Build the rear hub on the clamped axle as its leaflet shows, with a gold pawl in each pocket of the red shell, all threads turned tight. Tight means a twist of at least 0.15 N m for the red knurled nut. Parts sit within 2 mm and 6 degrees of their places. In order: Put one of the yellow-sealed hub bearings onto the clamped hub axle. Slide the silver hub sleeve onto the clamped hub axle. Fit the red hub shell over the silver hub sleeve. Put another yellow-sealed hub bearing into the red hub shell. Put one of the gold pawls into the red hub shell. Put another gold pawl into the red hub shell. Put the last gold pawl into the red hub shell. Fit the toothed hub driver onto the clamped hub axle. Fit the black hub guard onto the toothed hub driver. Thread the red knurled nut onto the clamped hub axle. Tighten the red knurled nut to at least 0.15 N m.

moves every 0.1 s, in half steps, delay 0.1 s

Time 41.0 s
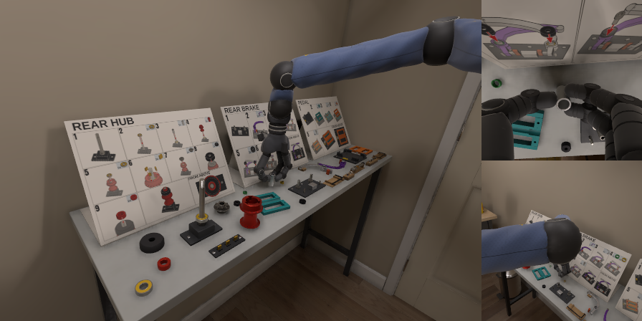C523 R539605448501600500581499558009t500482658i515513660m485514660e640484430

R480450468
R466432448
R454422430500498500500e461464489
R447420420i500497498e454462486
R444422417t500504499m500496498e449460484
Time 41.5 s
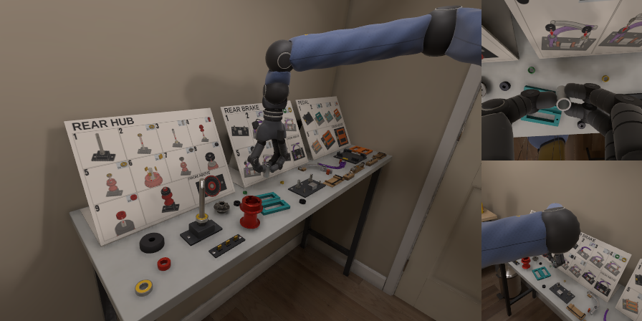C523 R531590437500600501581499559009t500482658i515513660m485514660e637478429

R442428417i500496498e442462482
R441432413499498498500e436452475
R440434411t500503499i500497499e434438467
R440438409498498501500t500502499i500498499e433442466
R439442408498498501500t500503499
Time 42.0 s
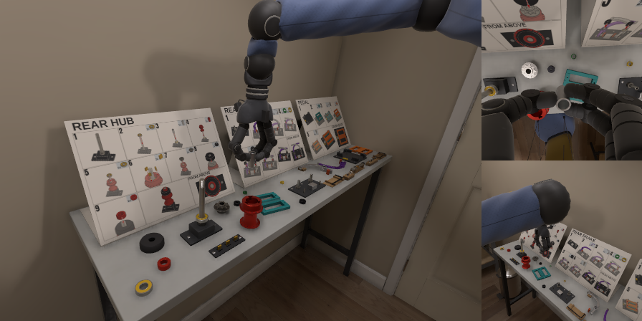C523 R515572415501600501580499559008t500482658i515512660m485514660e622465423

R436450404e428458463
R434458405t500502499m500497499e421448452
R434468403500498500500e421456452
R436478404e423478458
R443494415e432496466
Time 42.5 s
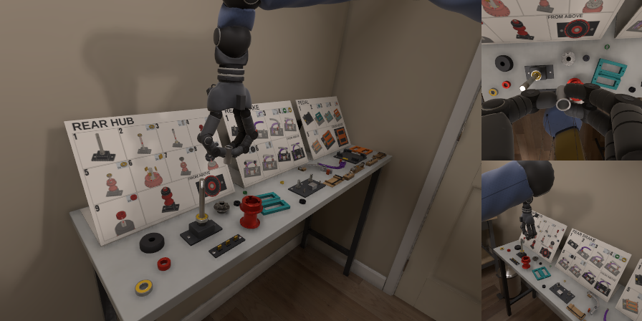C523 R497562391501600501580499561008t500482658i515512660m485514660e603451412

R454504430e442504473
R468508447
R478508463
R490506480
hold
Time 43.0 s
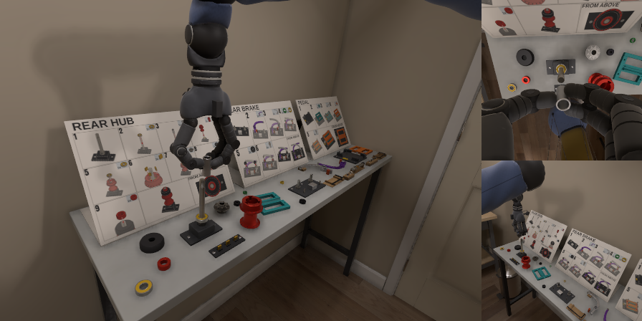C523 R487564376501600501580499561008t500482658i515512660m485514660e589450405

R501496496
hold
hold
hold
R494502508498500494500
R488506516497500488500
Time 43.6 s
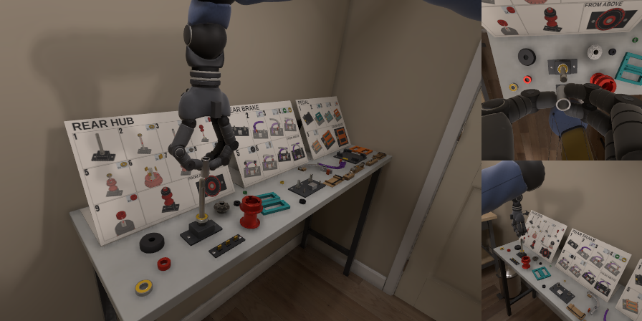C523 R487564376500600501579499561008t500482658i515512660m485514660e589450404

R488510514
R492510509
R499508504502500499500
R502506499
R501508498
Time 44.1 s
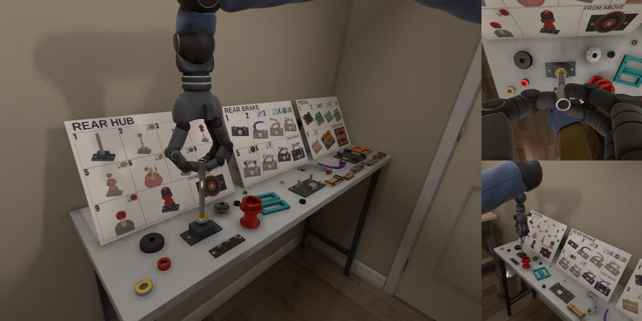C523 R485567380506600499579496561008t500482658i515512660m485514660e584452402

R501508498
R501510498
R501516496
R501534498
R501554498
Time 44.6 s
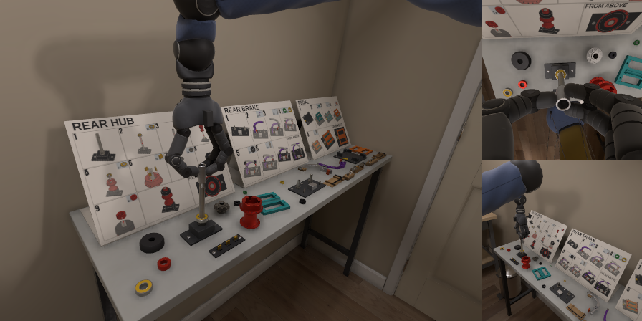C523 R485570379506600499579496561008t500482658i515512660m485514660e583454403

R501564498e485536506
R501564498e485534505
R501564498
R501560498
R501542498
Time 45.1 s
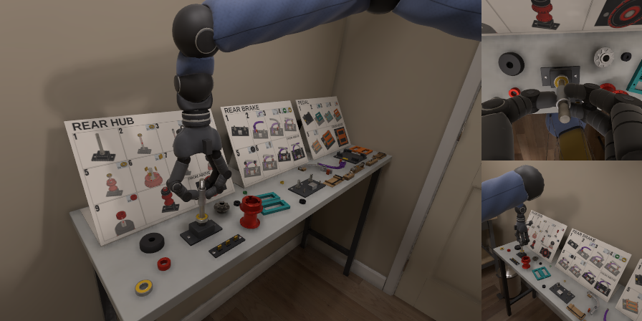C523 R485587379506600499579495561008t500482658i515512660m485514660e580462404

R499522498
R501508498
R501504498t500503499m500496497
hold
Rm500496498
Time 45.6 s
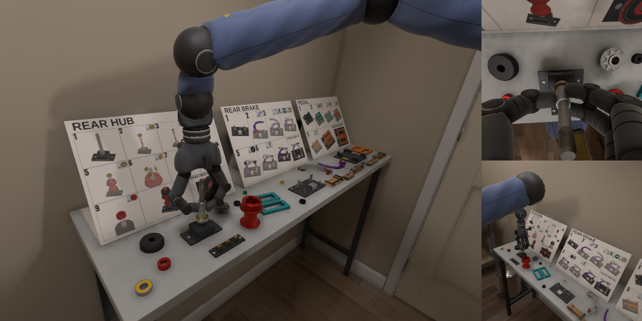C523 R485594379506600499579496561008t500482658i515512660m485513660e578466405

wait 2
Rt500501500i500499500m500498499
Rt500500499i500499500m500500499
Rt500498500i500502500m500502500
Rt500497500i500503500m500503500
Rt500496500i500505500m500504500
Rt500493500i500511500m500509500
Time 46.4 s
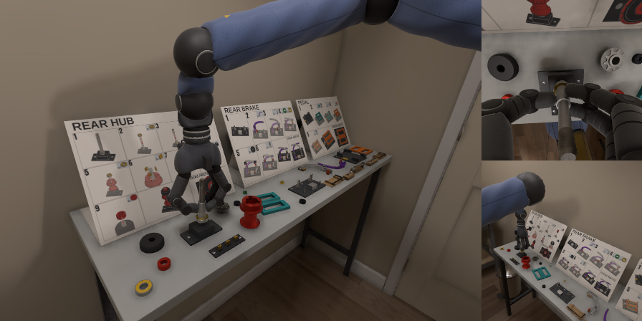C523 R485594379506600499579496561012t500480658i515513660m485515660e578466405

Rt500495500
hold
hold
hold
hold
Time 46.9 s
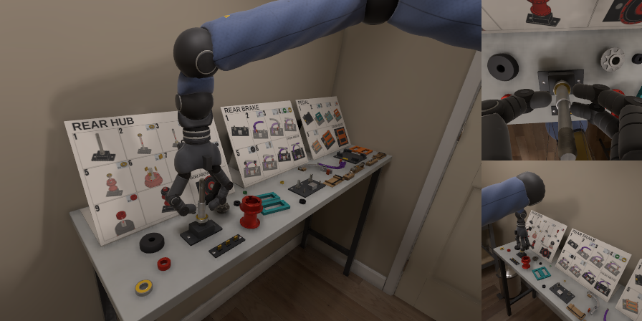C523 R485594379506600499579496561028t500474658i515524660m485524660e578466405

hold
R501490496t500492500i500508500m500508500
R505476494t500487505i500516509m500516509
R515464487t500485509m500515509
R532458476
R554460471502500501500
R572466475506500507500t500498503e560478526
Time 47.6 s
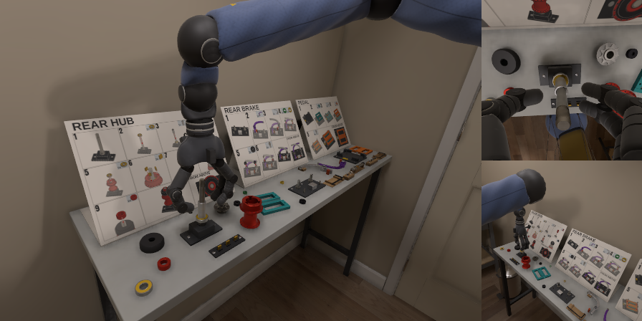C523 R488588377506600499579496561058t500459666i515539668m485539669e582463406

R580480482514498512500t500500501
R578494489525498520500
R569504494530498524500
R560510499533498528500t500500499
R555514502533498528500
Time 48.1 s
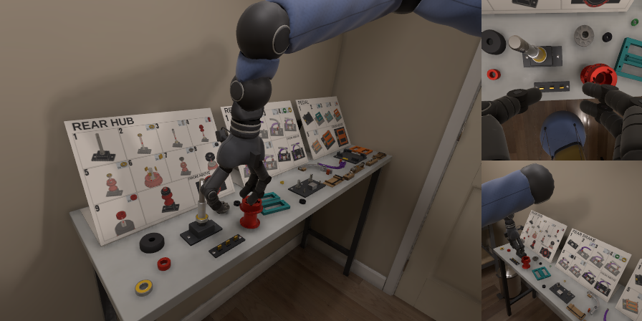C523 R507584374491598516579497561060t500458668i515540669m485540669e599458413

R551518504536500529500e507502504
R548524507536500529500e487506498
R546528507535498527500e466516491
R541536511533498526500e448526486
R536542514533500526500
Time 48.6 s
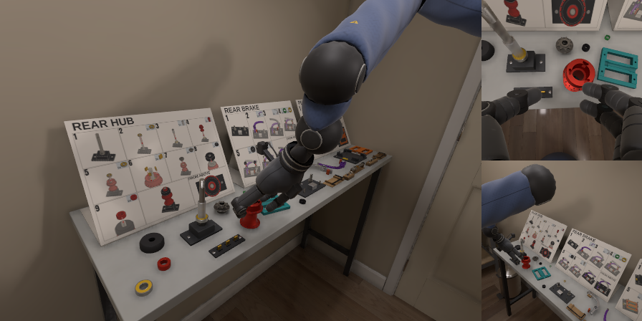C523 R519590377467584543579499562060t500458668i515540669m485540669e599459413

R525544515528500523500
R515544514522500517500e417532466
R506538513515500510500e426518462
R501530510510500505500e444508467
R500518506e472506483
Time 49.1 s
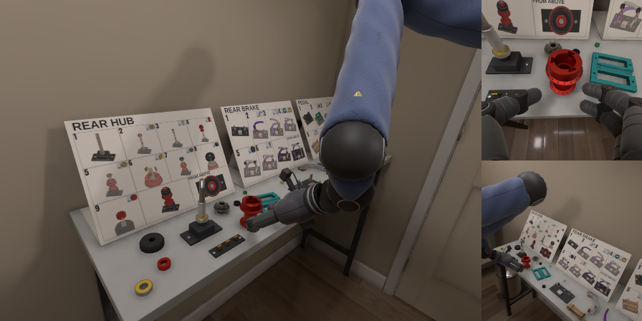C523 R524600381453567557578501563060t500458668i515540669m485540669e580465405

R501508502
hold
hold
hold
R488502508
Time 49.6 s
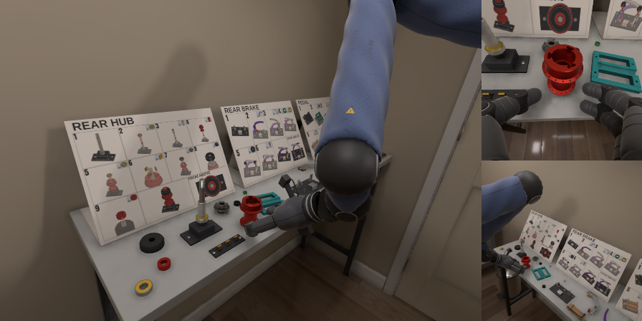C523 R524603383452565559578500563060t500458668i515540669m485540669e575465402

R478508519502500501500
R478508525
R480502523
R481496520498500501500e556524540
R483494520e567536549
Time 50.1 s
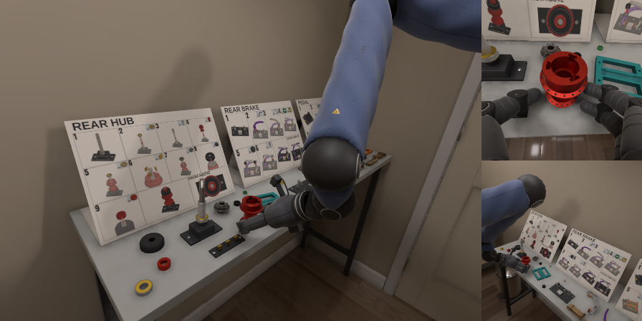C523 R519605388452564560578500562060t500458668i515540669m485540669e579468406

R490496515e559534543
R493496511e534520523
R495498504e518512511
Re513510509
hold
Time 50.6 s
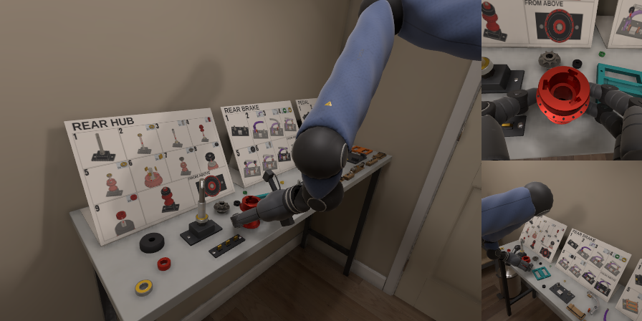C523 R516605392452564560578500562060t500458668i515540669m485540669e588472412

Rt500502498i500496494m500496494
Rt500505493i500495493m500495493
Ri500495492m500496492
Rt500503495i500496496m500496496
Rt500501497i500496498m500496498
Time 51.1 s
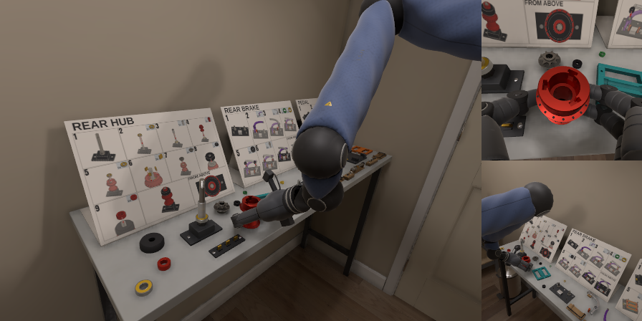C523 R516605392452564560578500562050t500462662i515535662m485535662e588473413

Rt500501498i500495500m500496499
Rt500502499i500495500m500498500
Rt500503500i500495500m500500499
R501496496t500504500i500495500m500501500
Ri500495500
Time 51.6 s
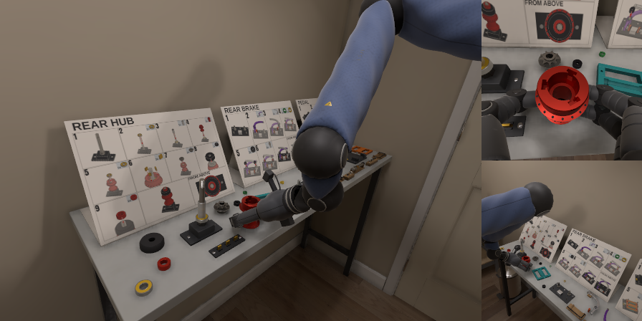C523 R516605392452564560578500562043t500465659i515528660m485531660e588473413

Rt500505500i500495500
Rt500506500i500495500
Ri500495500
Rt500501498i500497498m500498499
Rt500506497i500493496m500493498
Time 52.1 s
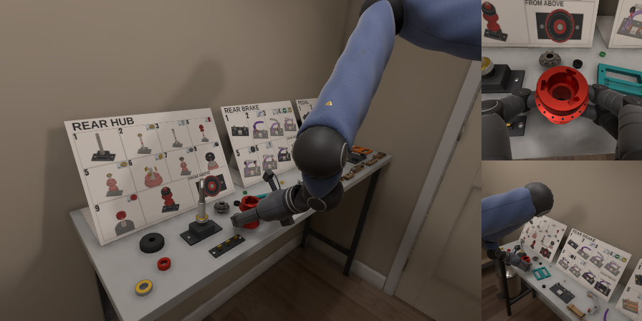C523 R516605392452564560578500562035t500471659i515524661m485532660e589472413

Rt500512494i500488494m500488496
Ri500489495
R503490497t500509497i500490496m500495498
R501480496m500496499
R499464496502502499500i500489496m500495499
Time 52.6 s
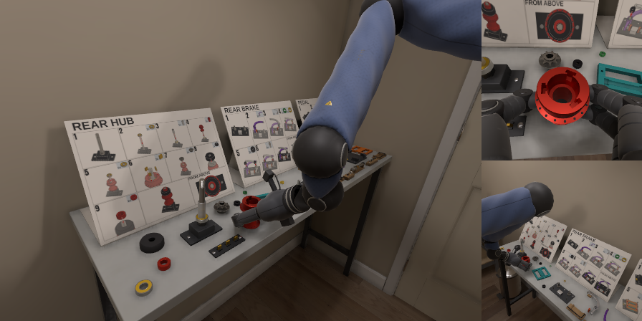C523 R516605392452564560578500562029t500473657i515523660m485526658e589472413

R496448495502504499500
R485426490500512500500t500509496m500494498
R476410488500520500500t500511495i500487494m500493497e467436458
R464404486500530500500t500512495i500486494m500492497e443424435
R460406485500536500500t500513494m500491496e430410412
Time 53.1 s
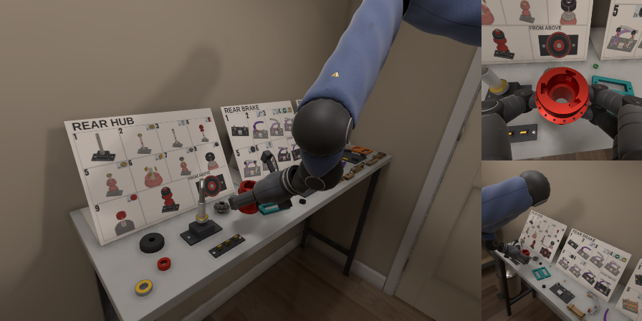C523 R513590391457564563583500556029t500473658i515523660m485526659e586461408

R453408483502538499500t500514494i500484493m500490496e424398393
R447408482502540499500e428400384
R442418480500536500500e438410383
R440430480499528498500e446420382
R447452482499518498500e458440400
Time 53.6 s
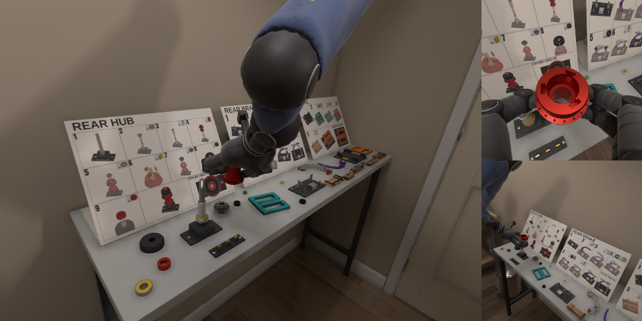C523 R501568388478564574596501527028t500473658i515522660m485526659e569436381

R459474487500510500500e469472436
R472490492
R482498495
R493498496
R498498494
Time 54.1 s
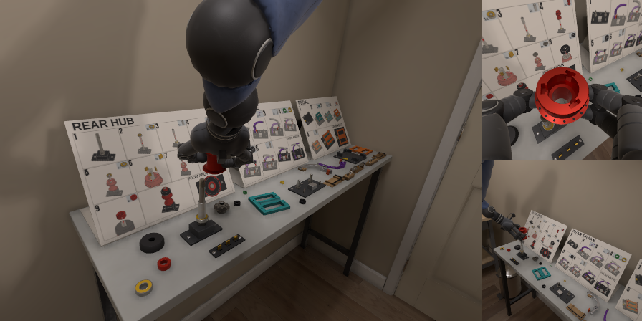C523 R491563386486564575598500519028t500473658i515522660m485526659e562428366

hold
hold
hold
hold
hold
R485500486496508499500
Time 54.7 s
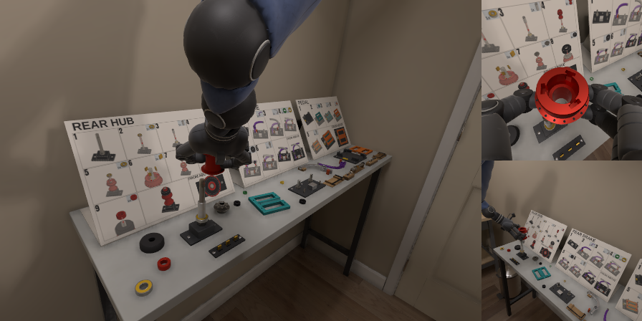C523 R491563386485564575598501519028t500473658i515522660m485526659e561428365

R470504476490516501500
R468506476492514500500
R478508483
R491506490
R501506496
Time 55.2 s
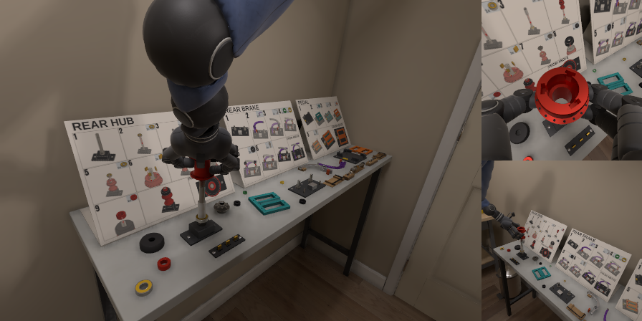C523 R485565382491568573599501511028t500473658i515522660m485526659e557431363

R504506499
R501508498
R499510496
R501514496
R501524498
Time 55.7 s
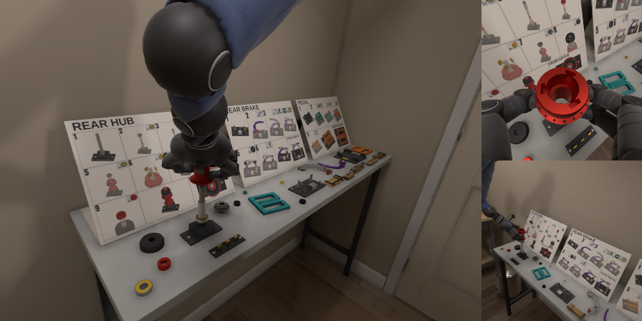C523 R485569382491568573599501511028t500473658i515522660m485526659e555434363

R501534498e479528498
R501542498
R501542496
R501542498
R503540497m500489495
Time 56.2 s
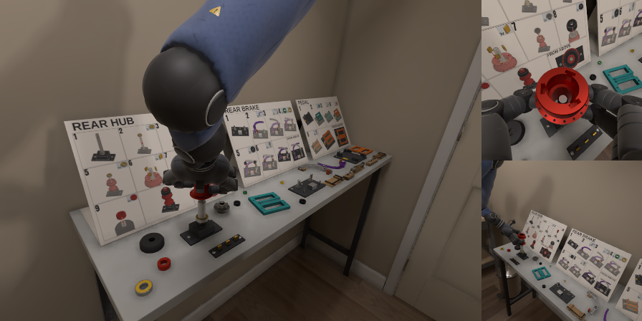C523 R485579382491568573599501511028t500473658i515522660m485526659e550440363

R503540497
R501542498
R501542498
R501540496e480534497
R501528496
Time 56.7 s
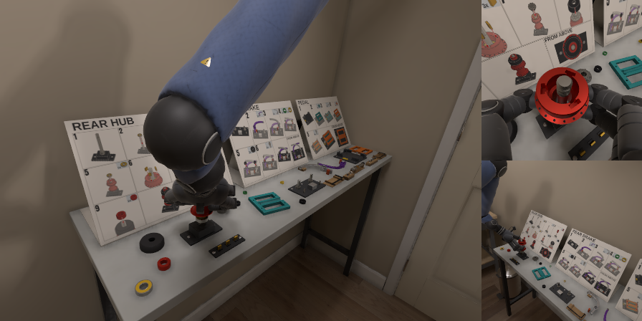C523 R485591382491568573599501511028t500473658i515522660m485525659e545448363

R501516498
R501508498
R501504498
hold
hold
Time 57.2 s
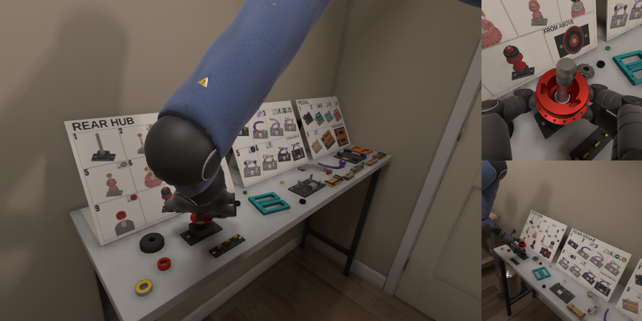C523 R485595382491568573599501511028t500473658i515522660m485525659e543452363

Rt500507498i500492497m500494498
Rt500500501i500499500m500499500
R502500499t500498500i500501500m500501500
Rt500497500i500502500m500503500
Rt500496500i500503500m500504500
Rt500493501i500512500m500510504
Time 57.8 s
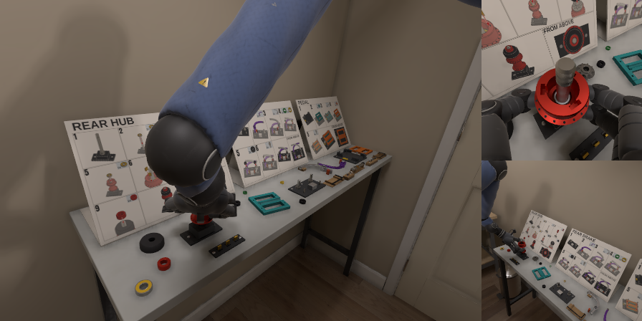C523 R485595382491568573599501511033t500470658i515524661m485526658e543452363

R501498498t500490507i500516508m500514513
Rt500491509i500513508m500513513
Rt500494507i500508507m500512512
Rm500515509
Rt500499501m500510504
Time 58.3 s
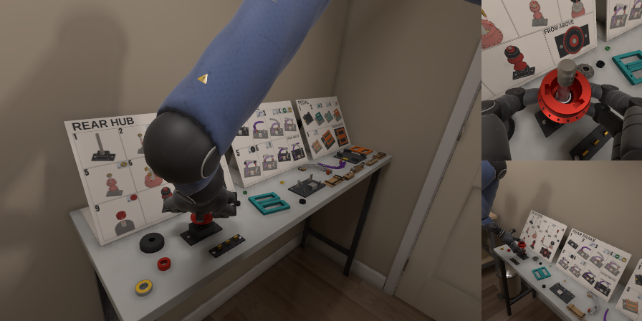C523 R485595382491568573599501511059t500459667i515541669m485540671e543451363

Rt500497502m500500498
R503494482t500500499m500496496
R506494458t500501499m500496496
R503494434498500501500t500501499m500498498
R500494416492502500500
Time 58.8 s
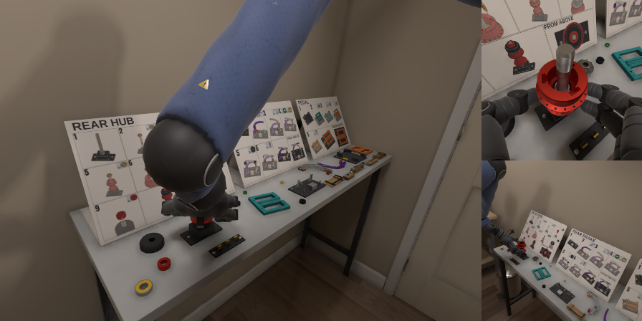C523 R486595377491568573599501511060t500458668i515541669m485541669e542452361

R494492416482504501500t500505495i500491491m500492491e498494492
R485488423471506502500t500511491i500488491m500488491
R476486434465510502500i500489493m500489493
R470488442459510502500t500507495i500498497m500498497
R464492448456510500500i500498499m500498499
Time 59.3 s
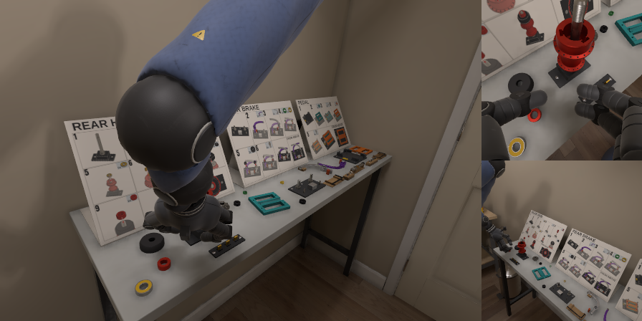C523 R482594357493582557600505505039t500468659i515530661m485530661e543449361

R461492453456510500500t500496506i500496499m500496499
R462496455456512499500t500491506i500498500m500498500e529526554
R460500456456512499500t500498499
R457506454458510500500
R457512454462510499500t500504496
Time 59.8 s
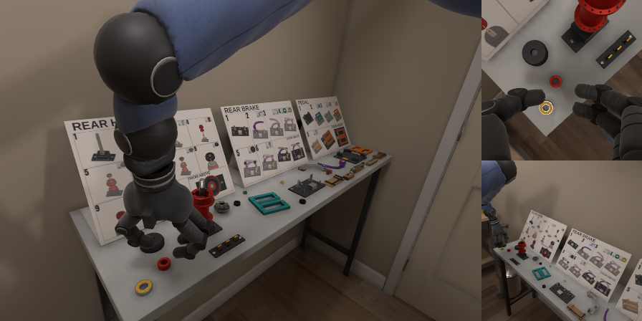C523 R472594344498597524600504493040t500465661i515528660m485527660e551453374

R462520455466510500500
R467524458475508499500t500503500
R475526464483504499500t500503500
R482524468490502501500
R490516480
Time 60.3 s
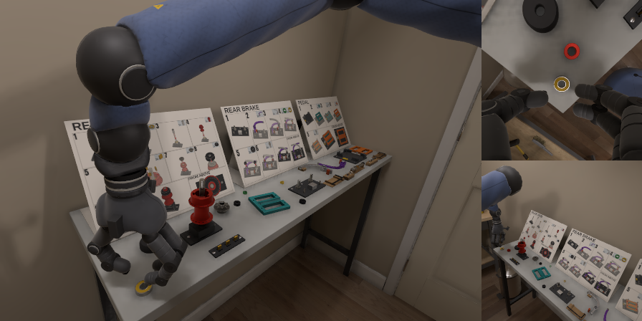C523 R463601334501600502599499486036t500470659i515528660m485528660e549465379

R499506490498500501500
hold
hold
hold
R505506509
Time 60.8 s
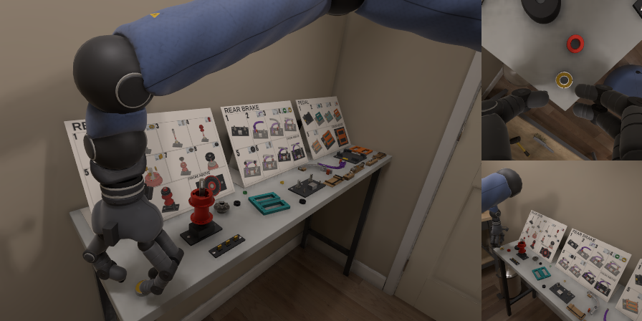C523 R462602332501600500599500486035t500470659i515528660m485528660e548467379

R508516521499500502500
R509518522e509514516
R506516515
R504516505
R502520499
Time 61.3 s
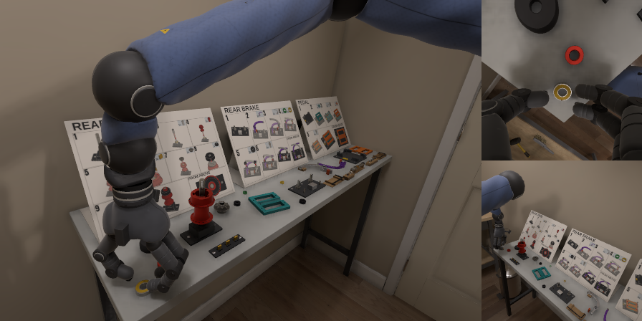C523 R463607336500600500599500486035t500470659i515528660m485528660e550469382

R501516498
R501512498
R499506498
R501502498t500504500i500496500m500496500
Rt500510500i500495500m500495500
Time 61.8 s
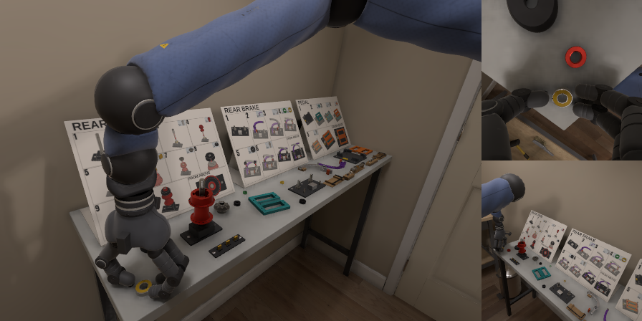C523 R463611336500600500599500486035t500470659i515528660m485528660e549472382

R501498498t500506500i500495500
Ri500495500m500495500
Rt500501499i500495500m500495500
Rt500498499i500499500m500499500
Rt500502498i500498499m500497499
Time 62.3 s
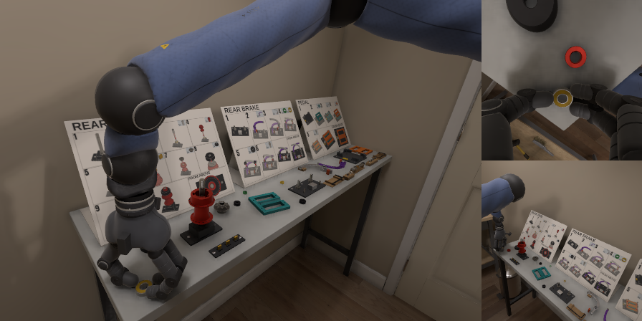C523 R464611336499600500599500486022t500477659i515520660m485522661e549472382

Rt500505497i500497498m500495497
R499496498t500508497i500494497m500492497
R501490498t500508497
R501480498i500494498
R502460499t500508496
R505438503
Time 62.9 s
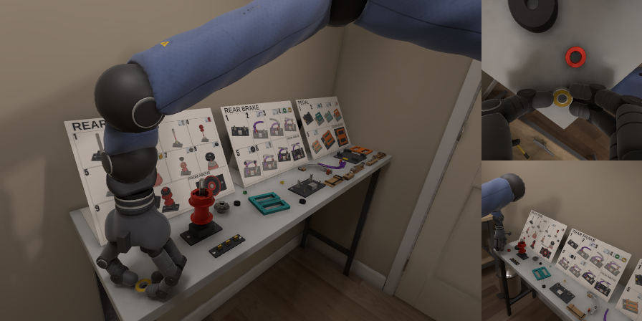C523 R463609336499600500599501486021t500477658i515519659m485522661e550471382

R510414512t500506497i500497499m500494497e525452507
R516398526e534440511
R526394545i500496498m500493497e548440521
R535402561t500507497i500495498m500492497e559448530
R541414575t500508496m500492496e565456535
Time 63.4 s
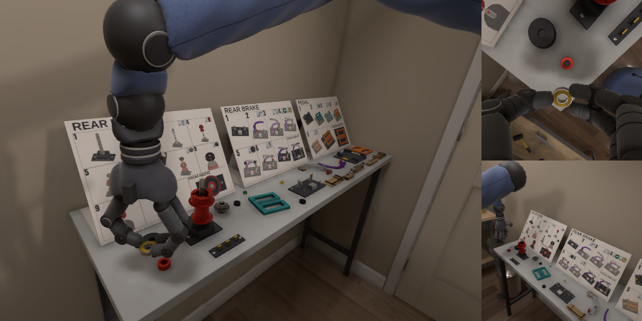C523 R467588342499600500599501486021t500477658i515519660m485522661e559458386

R545424587
R548436590
R550450592
R545466582e555488532
R537480568e543494525
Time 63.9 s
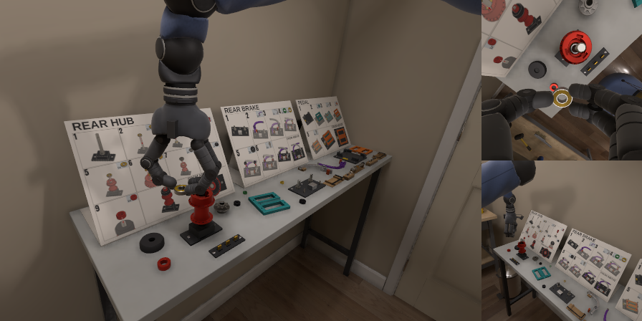C523 R478570365499600499599501486021t500477659i515519660m485522661e579448397

R523490541e523500514
R513498521
R506500507
hold
R501496498
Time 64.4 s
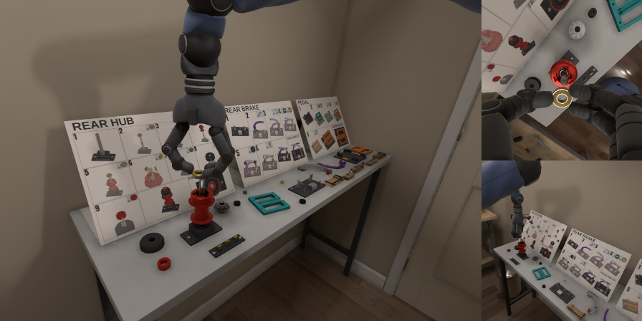C523 R484568376499600499599500486021t500477659i515519660m485522661e586447401

hold
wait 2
R504502507498500501500
R508506519499500502500
R508508521499500502500
R506508513
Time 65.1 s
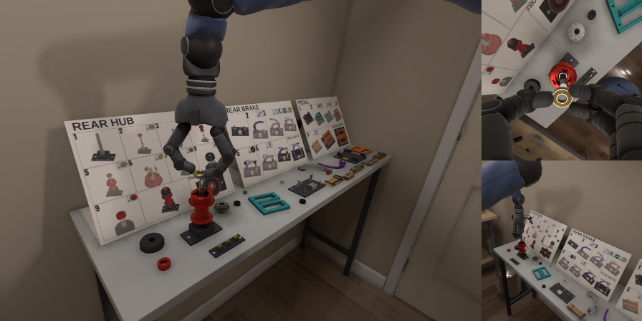C523 R485569378499600499599501486021t500477659i515519660m485522661e588448402

R503510503
R501508498
R501508496
R501508496e497522509
R501510498e496534516
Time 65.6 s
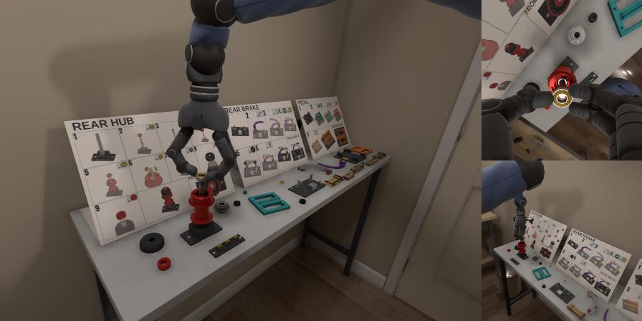C523 R485572380499600499599501486021t500477659i515519660m485522661e589450404

R501514498e496536516
R501532498
R501542498t500506497i500498499m500494497
R501536498
R501520498
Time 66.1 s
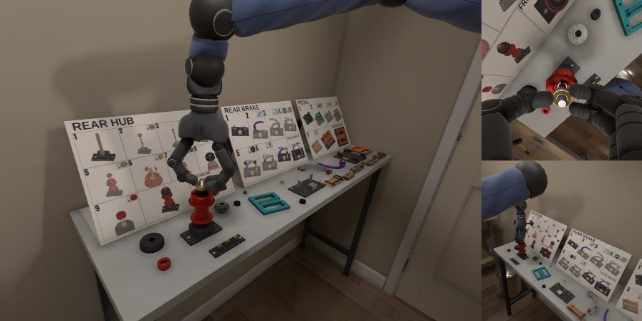C523 R485579380499600498599501486021t500477659i515519659m485522661e587457407

R501506498
R501504498
hold
hold
hold
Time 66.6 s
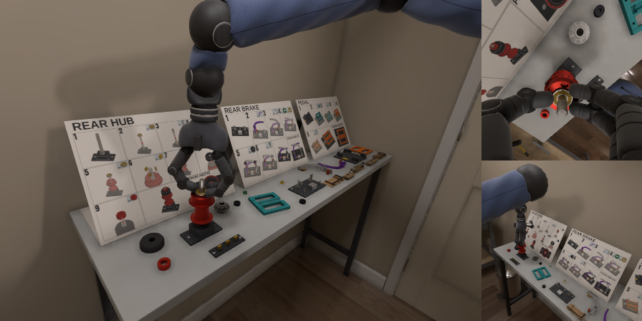C523 R485582380499600498599501486021t500477659i515519660m485522661e587459407

Rt500503499i500499500m500497499
Rt500499500i500499500m500499500
Rt500498500i500502500m500502500
Rt500497500i500503500m500503500
Rt500496500i500505500m500505500
Rt500496500i500507500m500506500
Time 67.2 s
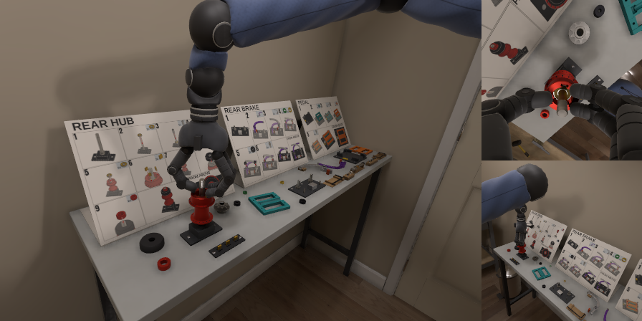C523 R485582380498600498599501486025t500475659i515521660m485524660e587459407

Rm500505500
Rm500504500
hold
hold
R503490495m500501500
R502476491
